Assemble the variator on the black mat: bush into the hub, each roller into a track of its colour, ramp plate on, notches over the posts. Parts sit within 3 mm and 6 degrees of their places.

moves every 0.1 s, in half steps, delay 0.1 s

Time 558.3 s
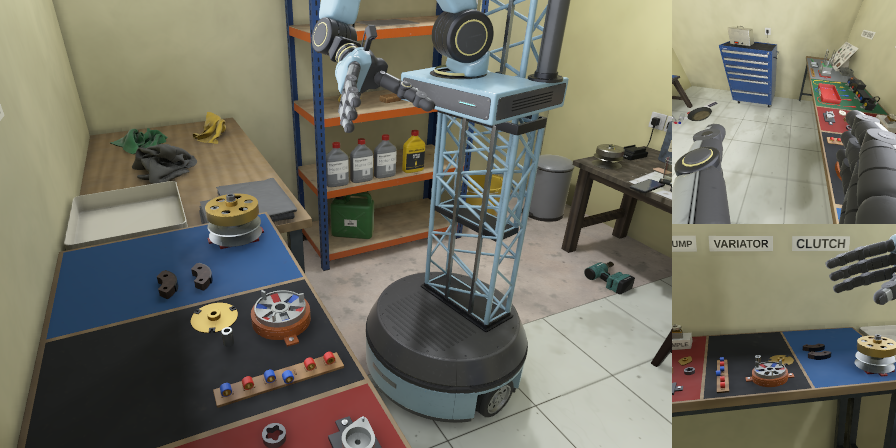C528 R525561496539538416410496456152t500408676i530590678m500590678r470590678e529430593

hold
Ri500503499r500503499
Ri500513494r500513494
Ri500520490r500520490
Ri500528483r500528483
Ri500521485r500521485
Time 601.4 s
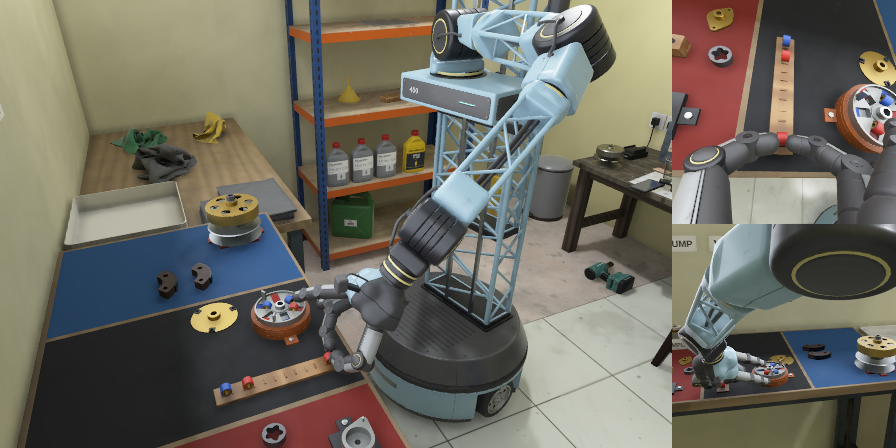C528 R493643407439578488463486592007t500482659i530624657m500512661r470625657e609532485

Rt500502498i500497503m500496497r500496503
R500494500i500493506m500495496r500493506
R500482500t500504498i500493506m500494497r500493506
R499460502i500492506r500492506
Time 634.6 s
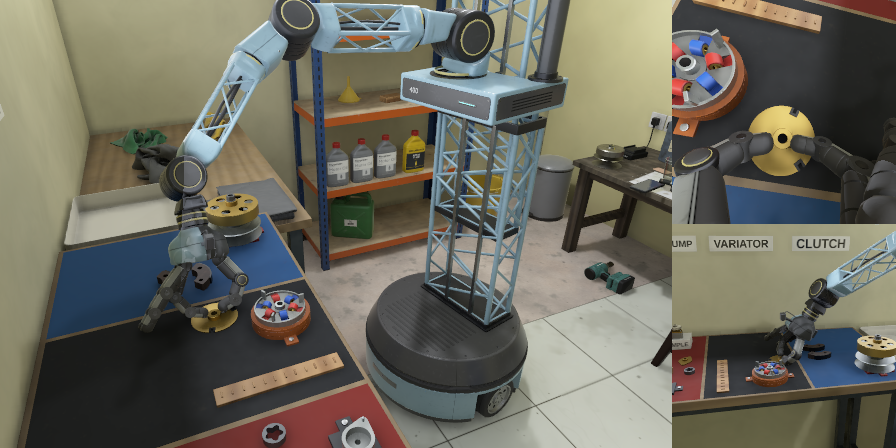C528 R433648442520585451413492451019t500475658i530624657m500518660r470624657e472529558

Rt500504499m500495498r500492506
Ri500494505r500493505
Rt500504499i500492506m500494497r500492506
Rt500505498i500492506m500492496
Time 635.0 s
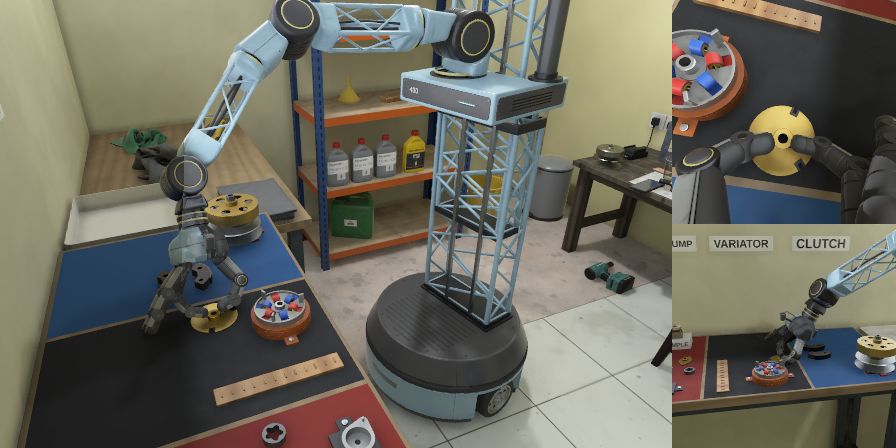C528 R433648442520585451413492451018t500477658i530617663m500518660r470619662e472528558

R500500500i500492505r500492505
R500498500t500506497i500492505m500491495r500492506
Ri500493504m500490495
R502496501t500507497i500492505m500489494r500492505
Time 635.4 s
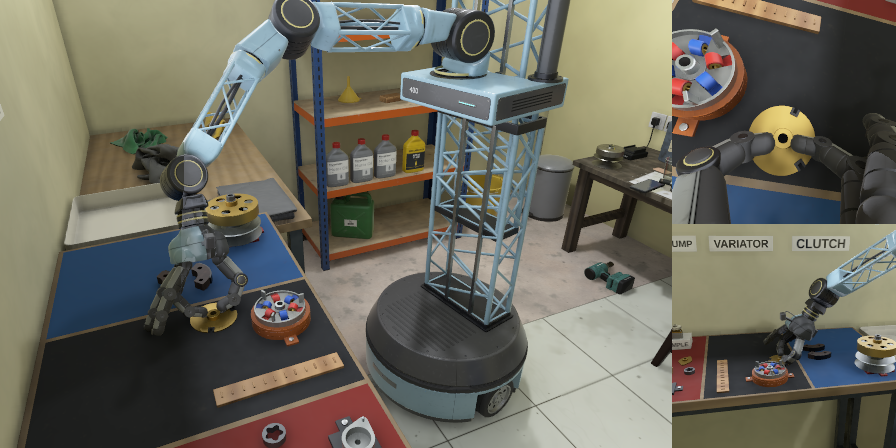C528 R433648442519585451413491451018t500477658i530607670m500518660r470616664e472528559

R503494500i500492504r500492505
R501488498i500493503r500492505
R500482500i500495502r500492505
R500470500i500497501r500492505
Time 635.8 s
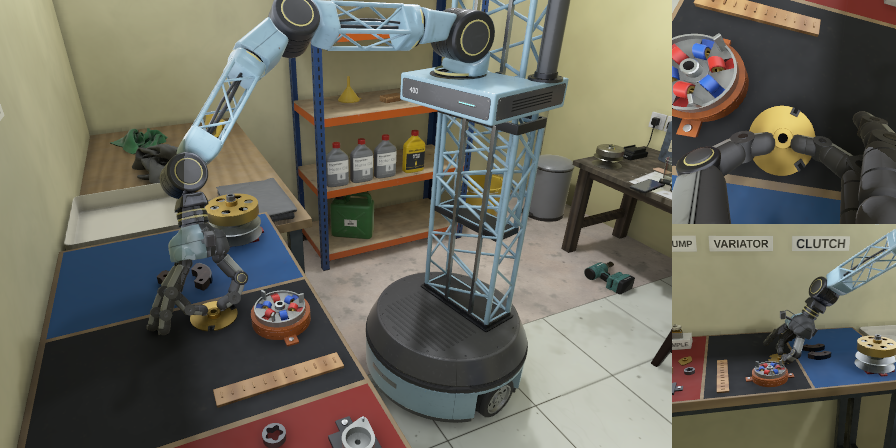C528 R433646441520585451413492451018t500477658i530597675m500518660r470609668e472527559

R502452501t500505498i500498501m500492496r500492505
R508436503498502499500t500504498m500493497r500492504
R531432512500510500500t500505498m500492496r500492504
R556438519500518500500m500491495r500494503
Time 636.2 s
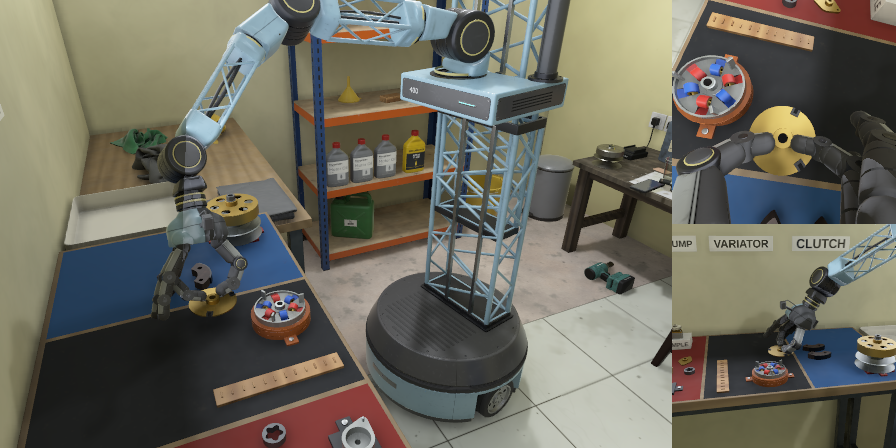C528 R435636442519584450412492452018t500477658i530595676m500518660r470599674e473520560

R578460523501524498500t500506497m500490495
R582486528501526498500t500507497m500489495
R572498525501524498500
R556500523501518498500
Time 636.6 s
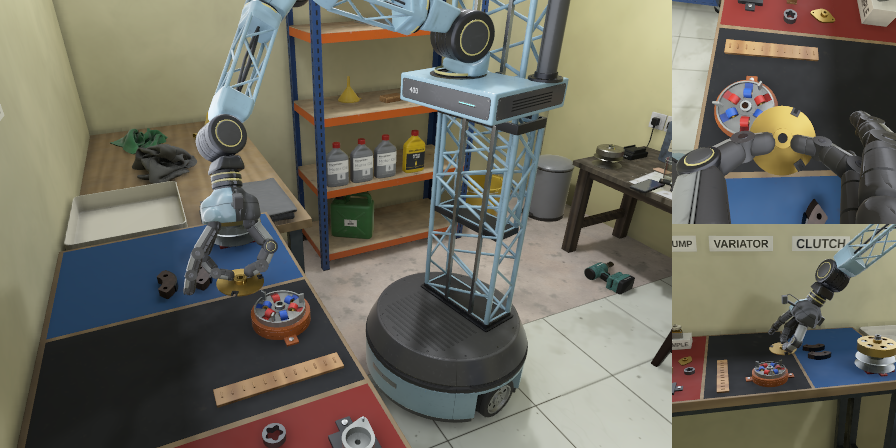C528 R450630447510585448405492468017t500477658i530595676m500518661r470595676e477499565

R536504516501512498500
R518510509
hold
R503500500500500500500
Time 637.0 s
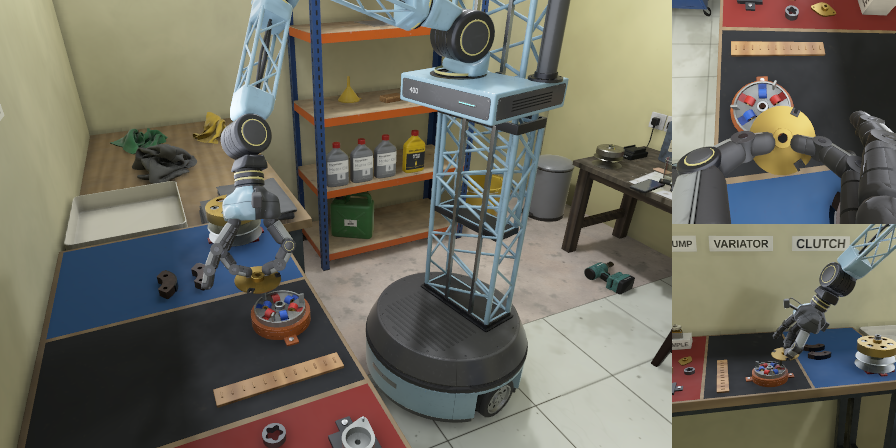C528 R456631450507585447403492476017t500477659i530595676m500518661r470595676e480492564

hold
hold
hold
hold
hold
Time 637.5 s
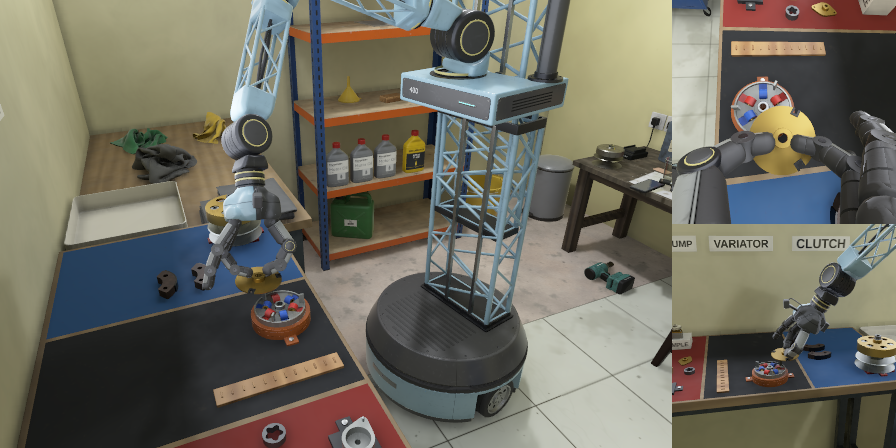C528 R456631449507585447403492476017t500477659i530595676m500518661r470595676e480492564

R515500487500500497500
R531500471499498494500
R542500459499498494500
R541500461499498494500
R535504469
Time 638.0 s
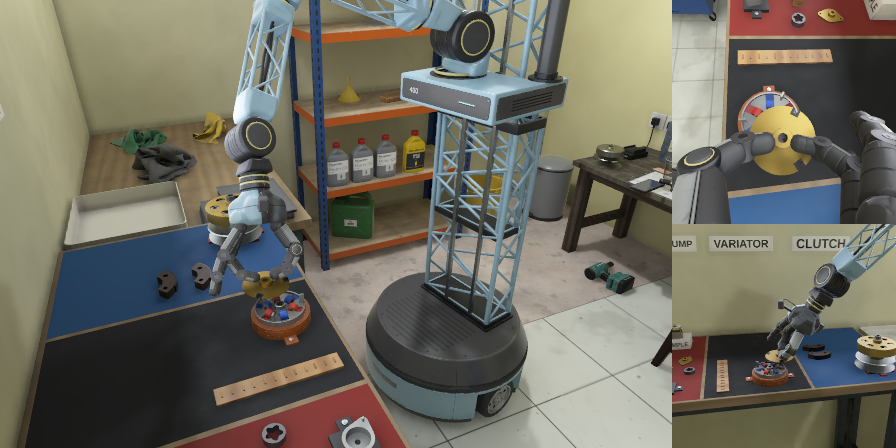C528 R461631444509584447403495475017t500477659i530595676m500518661r470595676e481493561

R524510478500498497500
R514514488
R505514497
R500508500
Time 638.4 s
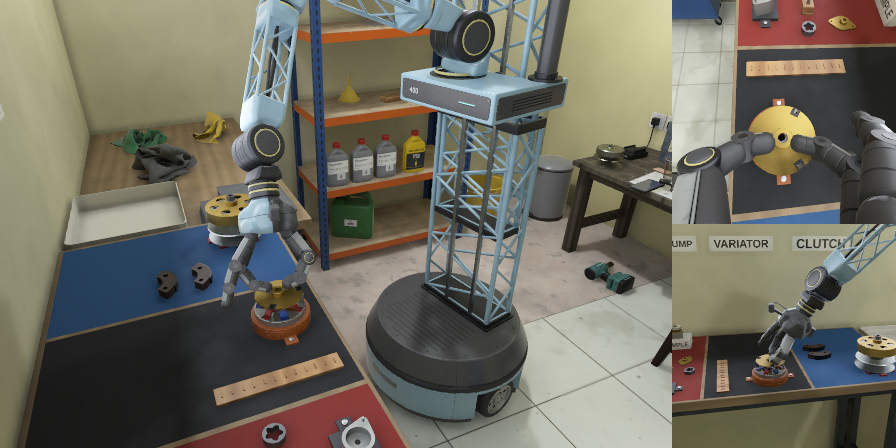C528 R467633439512584447404497474017t500477659i530595676m500518661r470595676e482495556

hold
hold
hold
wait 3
R499502502498502499500
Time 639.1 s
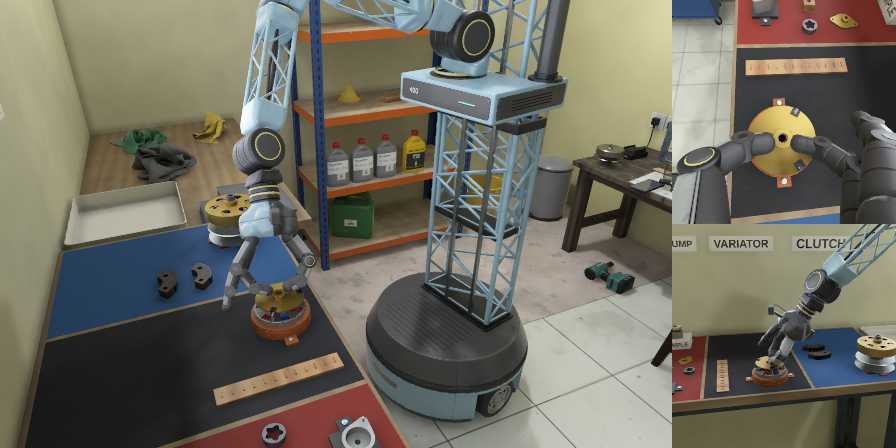C528 R467634439512584447404497474017t500477659i530595676m500518661r470595676e482496556

R499504502
R499506502
R500508500
R500510500
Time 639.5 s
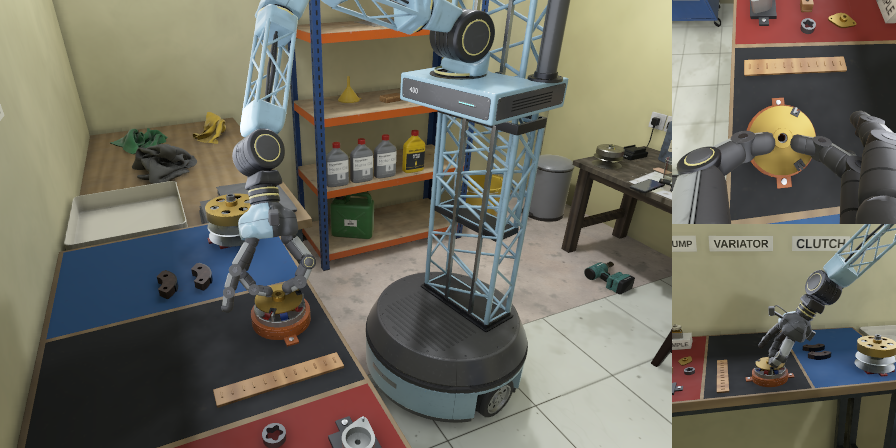C528 R467635439512583446403498475017t500477659i530595676m500518661r470595676e481497557

R500508500
hold
R502500501
hold
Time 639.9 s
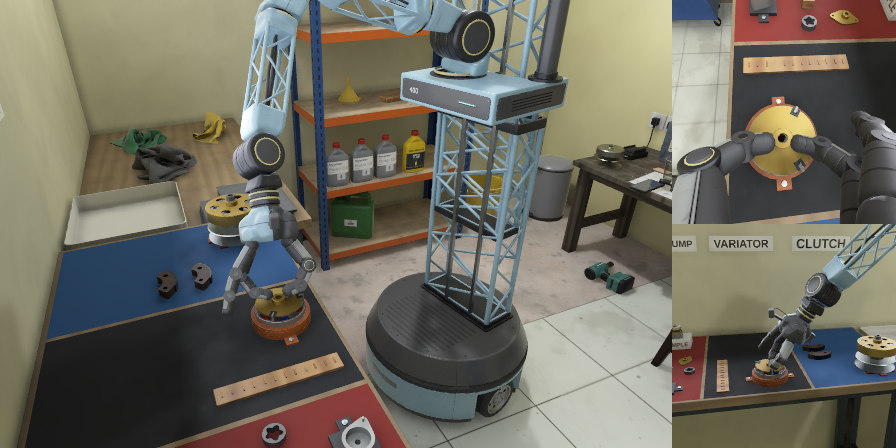C528 R467637439512583446403498475017t500477659i530595676m500518661r470595676e481499556

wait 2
Rt500503498m500495497
Rt500499500m500499500
Rm500501500
Rt500499500
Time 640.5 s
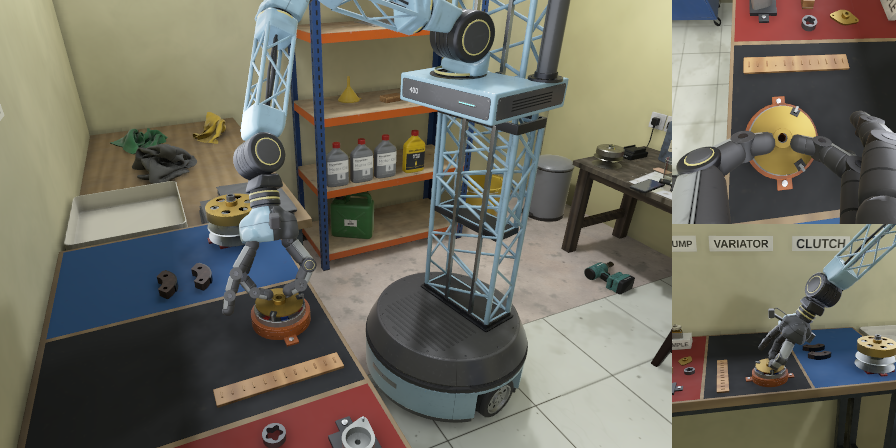C528 R467637439512583446403498475017t500477658i530595676m500518661r470595676e481498556

R500500500t500498500i500508496m500504500r500509496
Rt500495500i500517491m500507500r500519490
Ri500517490m500507499r500519489
Ri500516489r500515490
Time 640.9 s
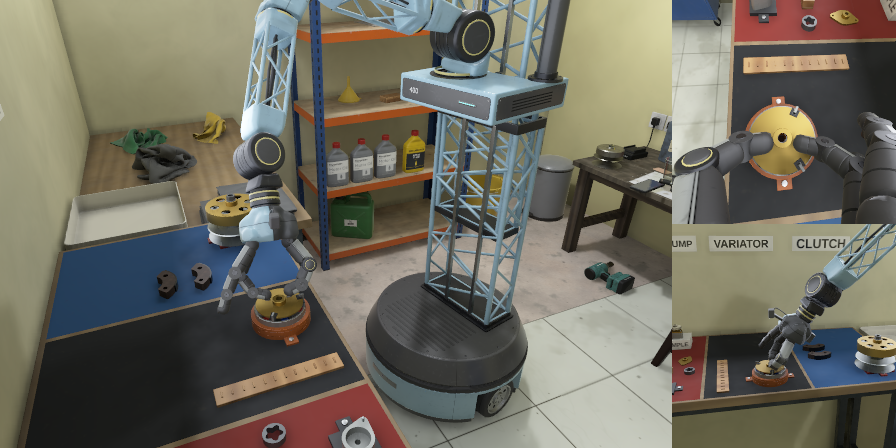C528 R467637439512583446403498475025t500474658i530606670m500523661r470608670e481498556

Ri500514490r500511492
Rr500509492
Ri500506495r500506495
Ri500502498r500505496
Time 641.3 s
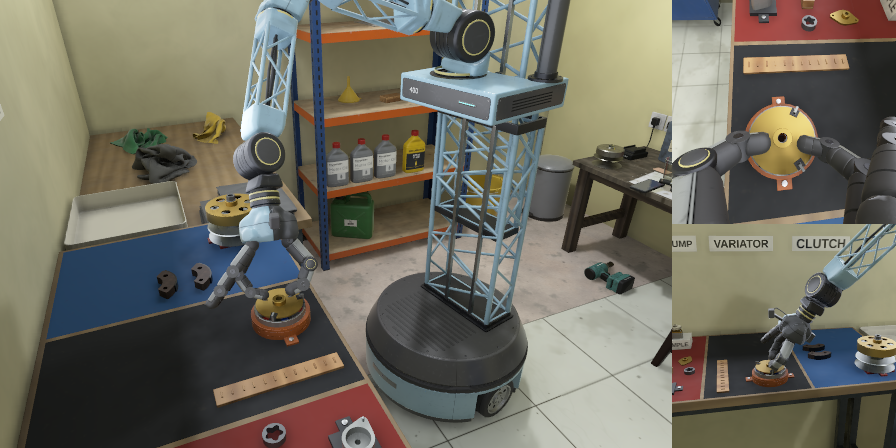C528 R467637439512583446403498475031t500472658i530623659m500526660r470620661e481498556

Rt500501500i500502498
Ri500504496
Rr500501499
R500490500t500496500i500504496m500503500
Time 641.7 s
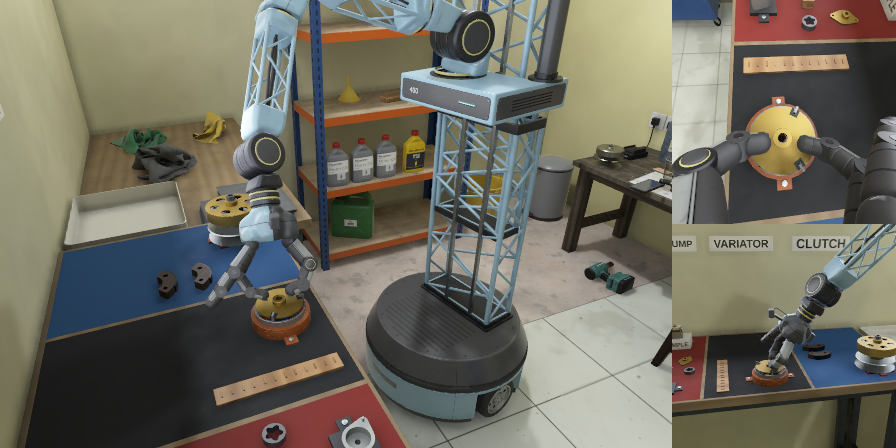C528 R467637439512583446403498475030t500472658i530622660m500526660r470625657e481498556

R500472500t500493500i500503497m500507500
R500450500t500490503m500510503
R500430500t500488508m500511508
R498418506t500488513m500511513
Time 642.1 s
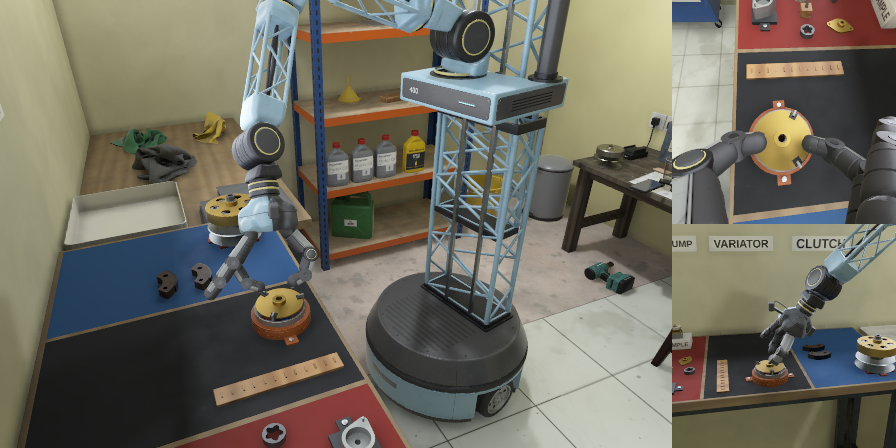C528 R467630439512583446403497475045t500465660i530621660m500534662r470625657e482494557

R496414515t500489514i500503497m500507513e515442530
R492430529m500505509
R486458547m500503505
R484484556t500498502i500503497
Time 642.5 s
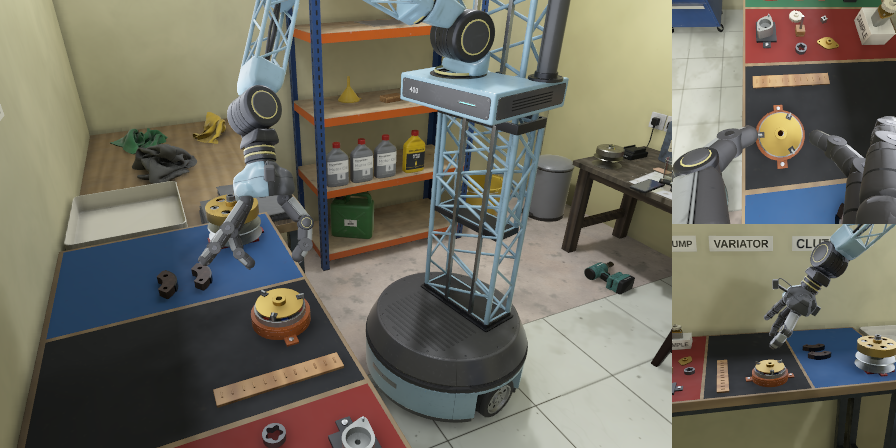C528 R466614443511583446403497475069t500452675i530620661m500545677r470625657e485482563

R485494552t500501500m500501501
R491498534i500503497
R497500513t500501499i500503497
R500502503i500503497
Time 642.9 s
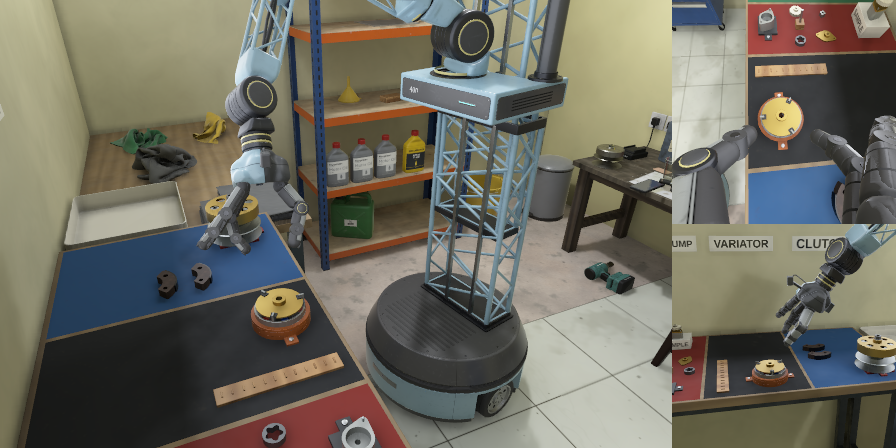C528 R463612452512583446403497475071t500452676i530618663m500547678r470625657e484479572

Ri500503497
hold
Ri500505496
hold
Ri500506495
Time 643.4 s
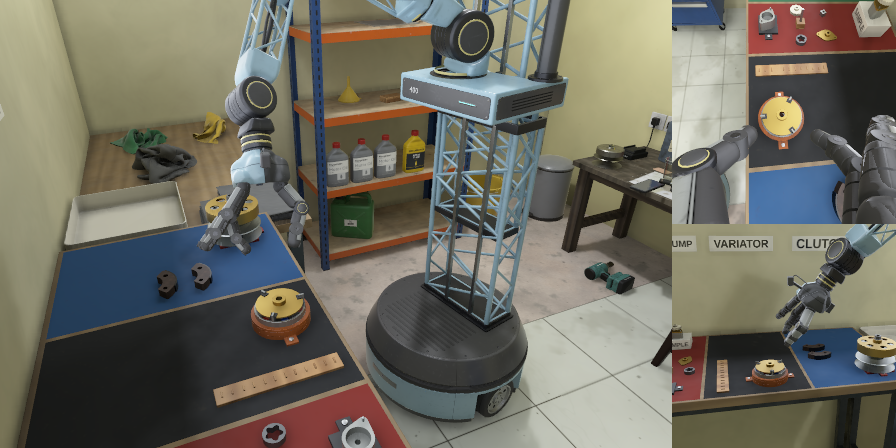C528 R463613452512583446403498475071t500452676i530616664m500547678r470625657e484479572

Ri500505496
Ri500504496
hold
hold
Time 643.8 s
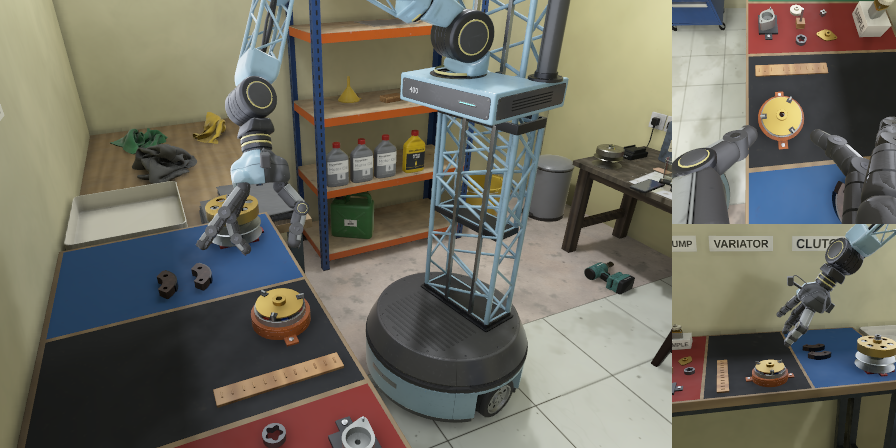C528 R463613452512583446403498475071t500452676i530623659m500547678r470625657e484479572

hold
hold
hold
hold
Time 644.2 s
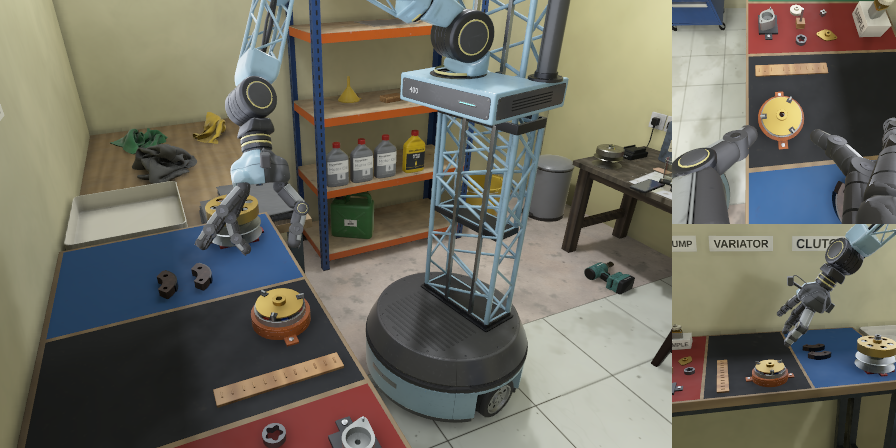C528 R463613452512583446403498475071t500452676i530624657m500547678r470625657e484479572

hold
hold
hold
hold
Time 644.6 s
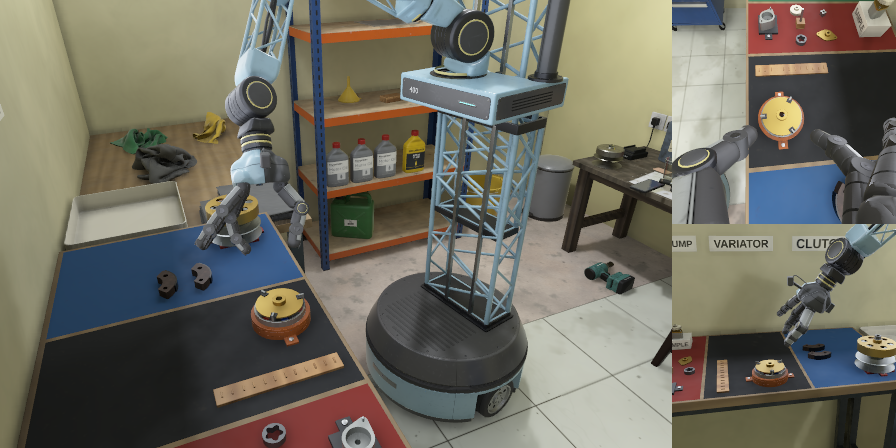C528 R463613452512583446403498475071t500452676i530624657m500547678r470625657e484479572

done
